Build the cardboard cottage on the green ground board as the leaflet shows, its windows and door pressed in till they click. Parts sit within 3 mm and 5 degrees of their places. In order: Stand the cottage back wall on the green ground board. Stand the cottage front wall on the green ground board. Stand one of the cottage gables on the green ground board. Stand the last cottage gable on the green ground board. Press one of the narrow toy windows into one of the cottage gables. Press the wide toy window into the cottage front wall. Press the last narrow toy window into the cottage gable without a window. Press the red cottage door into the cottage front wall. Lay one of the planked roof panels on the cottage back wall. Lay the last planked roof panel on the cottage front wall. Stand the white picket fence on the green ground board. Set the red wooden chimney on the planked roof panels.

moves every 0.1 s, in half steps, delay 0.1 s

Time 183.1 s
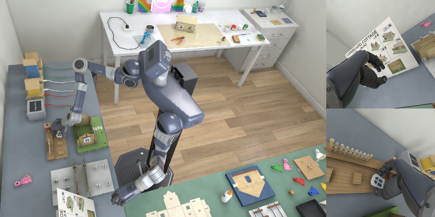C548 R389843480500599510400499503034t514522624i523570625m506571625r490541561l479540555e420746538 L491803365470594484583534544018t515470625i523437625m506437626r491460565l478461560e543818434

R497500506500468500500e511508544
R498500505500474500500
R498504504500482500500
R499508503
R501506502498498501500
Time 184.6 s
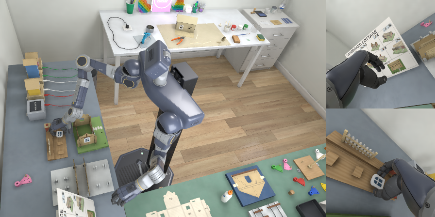C548 R388844481497600509402499482044t514517625i524576626m507576625r490541561l478540556e422748545 L491803365470594484583534544018t515470625i523437625m506437626r491460565l478461560e543819433

Ri500501500r500499504
Rt501500500r500500502l500500502
Rr500500502
hold
Rr500500501l501500501
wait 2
R502498499505500502500
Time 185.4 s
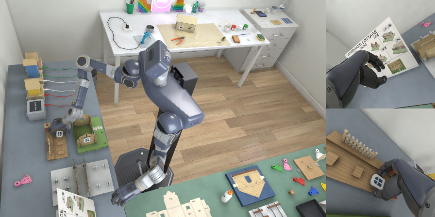C548 R388844481497600509402499482045t515516625i524577626m507576625r490540566l479539559e422748545 L491803365470594484583534544018t515470625i523437625m506437626r491460565l478461560e543819433

R503498498511502503500
R502498496516504505500
R503498494521504509500
R505498493527506510500e490518446
R505500493531506510500e493528442
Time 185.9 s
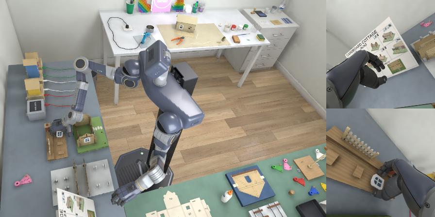C548 R388844481493597523401497484045t515516625i524577626m507576625r490540566l479540559e420749535 L491803365470594484583534544018t515470625i523437625m506437626r491460565l478461560e543819433

R503500494534508511500e495528434
R503500494534508511500
R505500493534506511500
R505500493532506512500
R503498494527506510500
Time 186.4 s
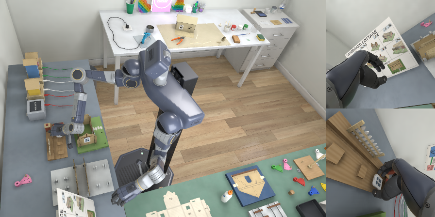C548 R388844480487584552401491489045t515516625i524577626m507576625r490540566l479540559e419756517 L491803365470594484583534544018t515470625i523437625m506437626r491460565l478461560e543818434

R502498496523506508500
R503500498516504505500
R502500499509502504500
R500498500504500502500
hold
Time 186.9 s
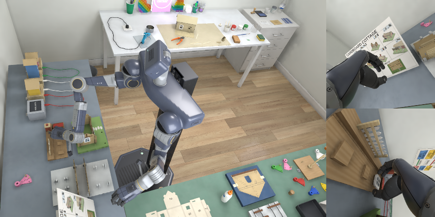C548 R388844479485574566401487491045t515516625i524577626m507576625r490540566l479540559e421759509 L492803365470594484583534544018t515470625i523437625m506437626r491460565l478461560e543818434

R503500501
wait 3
Rt500506500i500495500m500495500
hold
R500498500t500506500i500494500m500495500
Rt500505500i500494500m500495500
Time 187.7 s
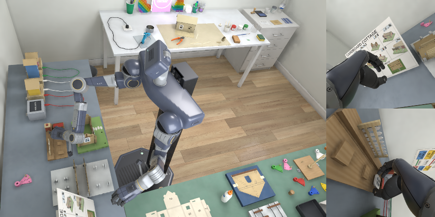C548 R389844479485574566401487491036t515521625i524572626m507572625r490540566l479540559e421759509 L492803365470594484583534544018t515470625i523437625m506437626r491460565l478461560e543818434

Rt500505500i500494500m500495500
Rt500500499i500499500m500495500
Rm500495500
Rm500495500
Rt500501500m500495500
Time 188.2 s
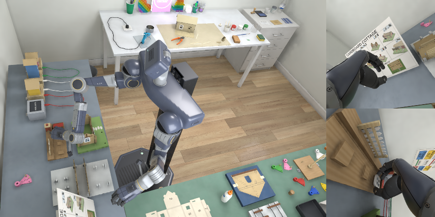C548 R388844479485574566401487491031t515521624i524571626m507564625r490540566l479540559e421759509 L492803365470594484583534544018t515470625i523437625m506437626r491460565l478461560e543818434

Rt500501500m500495500
Rm500495500
Rm500495500
Rm500495500
Rm500494500
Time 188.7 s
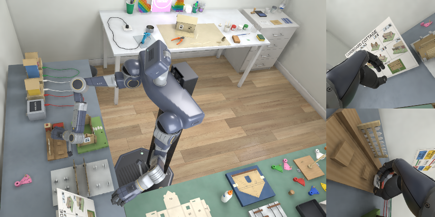C548 R388844479485574566401487491027t515521624i524571626m507557626r490540566l479540559e421759509 L492803365470594484583534544018t515470625i523437625m506437626r491460565l478461560e543818434

Ri499497500m500497500
Rt500506499i499495499m500499499r500500499l500500499
Rr500500497l500500498
Rt501507499m500499499l500500497
Ri500495499r500500497
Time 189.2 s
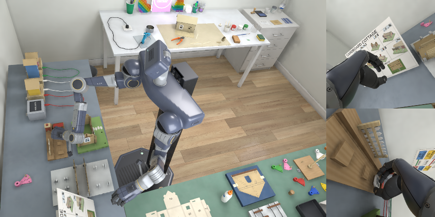C548 R388844479485574566401487491024t514522624i524570626m507553625r490540564l478540558e421759509 L492803365470594484583534544018t515470625i523437625m506437626r491460565l478461560e543818434

R501498502r500501498l501500498
R501490502r500501498
R501478502498500501500e496480500
R500462504497500502500
R502450508492500502500
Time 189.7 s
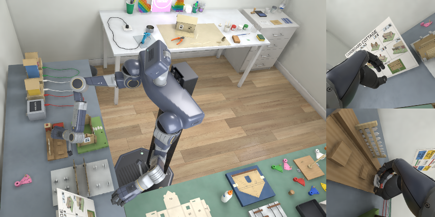C548 R388841479484574565401487491023t514523624i524570626m507552624r490541561l479540555e420755510 L491803365470594484583534544018t515470625i523437625m506437626r491460565l478461560e543819433

R501456513485498502500
R501470518481496504500
R501480522477494504500
R500480525472492504500
R500478528468492504500e503470579
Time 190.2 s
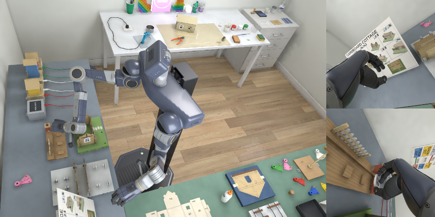C548 R388832483480584551402482490023t515523624i524570626m507552624r490541561l479540555e418747526 L492803365470594484583534544018t515470625i523437625m506437626r491460565l478461560e543819433

R503478530465492504500e509472585
R504480532464492502500e517474591
R504480532464492502500e524478592
R504482532463494500500e533484594
R506482531463494500500e540486595
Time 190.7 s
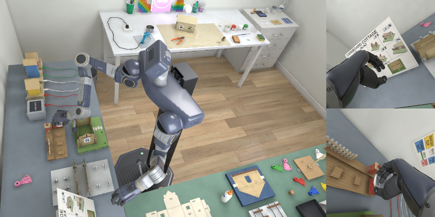C548 R388827490474595520404476489023t515523624i524570626m507552624r490541561l479540555e424740550 L491803365470594484583534544018t515470625i523437625m506437626r491460565l478461560e543819433

R509482532465492499500
R510484534464492497500
R512486533463492496500
R513486532463492496500
R513488532465492495500e577504576
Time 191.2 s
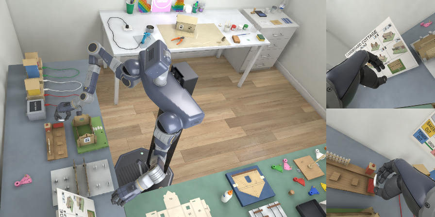C548 R391823497477596485404475491023t515523624i524570626m507552624r490541561l479540555e441739576 L491803365470594484583534544018t515470625i523437625m506437626r491460565l478461560e544818434

R515490531466492492500
R519494530465492490500
R521494529465492490500
R522496531467492486500
R524498530468490484500
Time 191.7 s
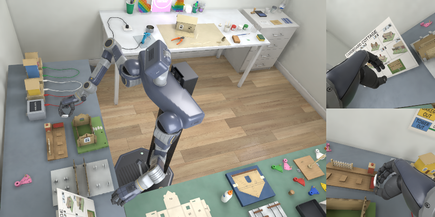C548 R396821504486587453402480491023t515523624i524570626m507552624r490541561l479540555e464744591 L491803365470594484583534544018t515470625i523437625m506437626r491460565l478461560e543818433

R527500528468490484500
R529502527470490483500
R531506526472490479500t503505500i499495499
R533508525473488476500
R534510524476488477500
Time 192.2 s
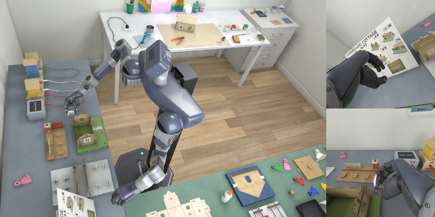C548 R404821511506571430401494486023t515522625i524570626m507552624r490541561l479540555e475746595 L491803365470594484583534544018t515470625i523437625m506437626r491460565l478461560e543818433

R534510520478488478500e508504502
R531508515482490480500t500506499e503504501
R527510510487492485500
R527520499489494485500
R531532485490494487500
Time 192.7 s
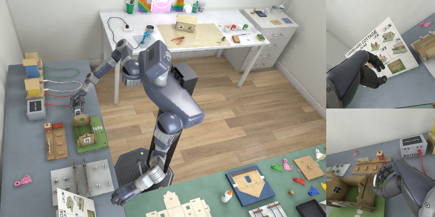C548 R412824515524556420403509477023t515523625i524570626m507552624r490541561l479540555e476747595 L491803365470594484583534544018t515470625i523437625m506437626r491460565l478461560e543819433

R524532477495496491500
R515526478498498497500
R507514484
hold
hold
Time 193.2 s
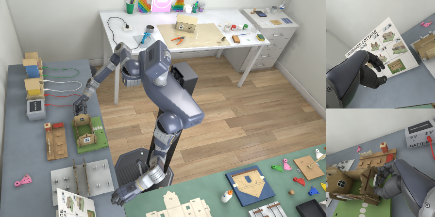C548 R416830510529551419404513474023t515523625i524570626m507552624r490541561l479540555e474753594 L491803365470594484583534544018t515470625i523437625m506437626r491460565l478461560e543819433

hold
hold
R504498495498498501500
R506496490496496500500
R506496490
R503498494
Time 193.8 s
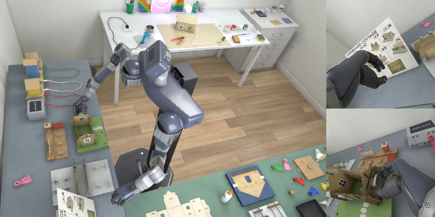C548 R417830509530549418405513472023t515523625i524570626m507552624r490541561l479540555e474753593 L491803365470594484583534544018t515470625i523437625m506437626r491460565l478461560e543819433

hold
hold
hold
R504498500
hold
R504500500
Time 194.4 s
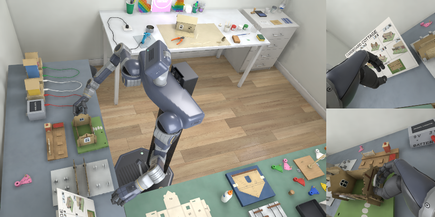C548 R417830508530549418405513472023t515523625i524570626m507552624r490541561l479540555e474753594 L491803365470594484583534544018t515470625i523437625m506437626r491460565l478461560e543819433

hold
R502502499
R502504499
R502506499
hold
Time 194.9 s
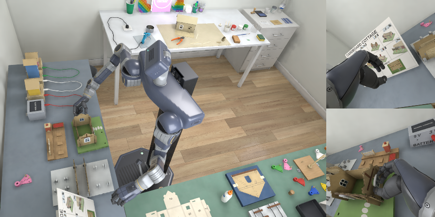C548 R417831508530549418405513473023t515523625i524570626m507552624r490541561l479540555e474754593 L491803365470594484583534544018t515470625i523437625m506437626r491460565l478461560e543819433

hold
hold
hold
hold
R503498498
hold
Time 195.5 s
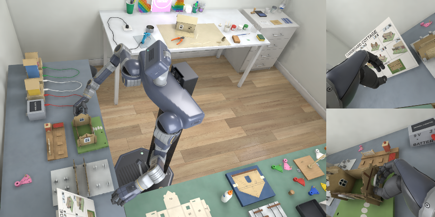C548 R417831508530549418405513472023t515523625i524570626m507552624r490541561l479540555e473754593 L491803365470594484583534544018t515470625i523437625m506437626r491460565l478461560e543819433

hold
hold
R502500499491498496500t500505499i499496499
R502504499482498492500t500504499m500501500
R502504499478500489500r500500501l500500501
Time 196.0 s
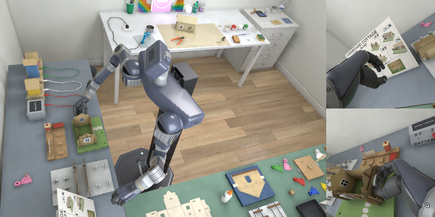C548 R417831508532543416405514471023t515523625i524570626m507552624r490541561l479540555e473757593 L491803365470594484583534544018t515470625i523437625m506437626r491460565l478461560e543819433

R503504498478500489500t500503500
R503504498479500491500m500501501
R502502496479500491500r500500501l500500501
R504502495477500492500m500502501
R502502496480500493500i500497500m500500501r500500501
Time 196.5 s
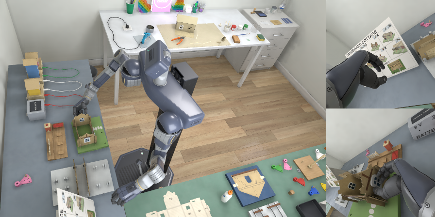C548 R418832508535521409407516468022t515523625i523568625m506552624r490541563l478540557e473766590 L491803365470594484583534544018t515470625i523437625m506437626r491460565l478461560e543819433

R502502496488500495500t500503499
Rr500500501l501500501
hold
R505498497
Rt500502500i500498500
Rt501500500i500500499m500506501r500500501
Rt500496500i500505500m500516501l500500501
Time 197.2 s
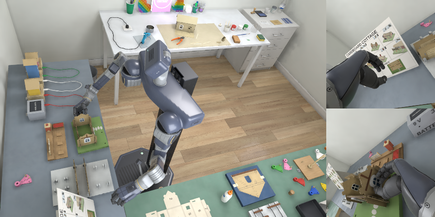C548 R418832508535516408407516467019t515525624i524567626m506551625r490541564l479540558e473768590 L491803365470594484583534544018t515470625i523437625m506437626r491460565l478461560e543819433

Rt500494500i500507500m500521501r500500502l500500502
Rt500494500i500507500m500519500
Rt500497500m500516500r500499501
Rm500512500
Rm500503500
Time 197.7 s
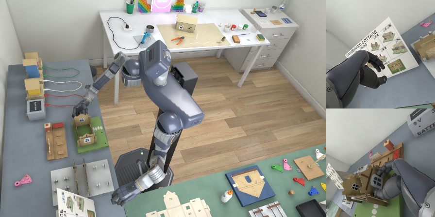C548 R418832507535516408407516467042t515519624i524575625m506577625r490540566l479540560e473768590 L491803365470594484583534544018t515470625i523437625m506437626r491460565l478461560e543819433

Rm500497500
hold
hold
R496490514
R489478529
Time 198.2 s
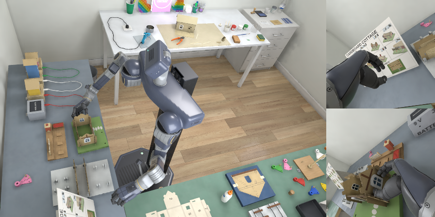C548 R418832508536516408407516467041t515519624i524575625m506575625r490540566l479540560e473768590 L491803365470594484583534544018t515470625i523437625m506437626r491460565l478461560e543819433

R486460533
R488444527499502503500t500495500i500504500m500504501
R487442514499506510500
R486452503497510515500t500496500
R488470495498512517500
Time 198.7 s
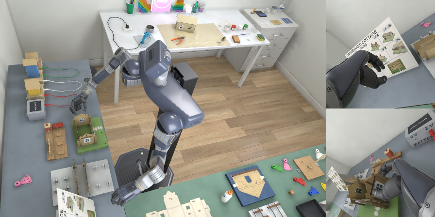C548 R413820514532517407405511470049t515515624i524579625m506579625r490540566l479540560e476760593 L491803365470594484583534544018t515470625i523437625m506437626r491460565l478461560e543819433

R491480492498514517500
R488484486500516521500
R484482484500520525500e527520499
R483480482500522528500e512504500
R482480480501524527500e503498501
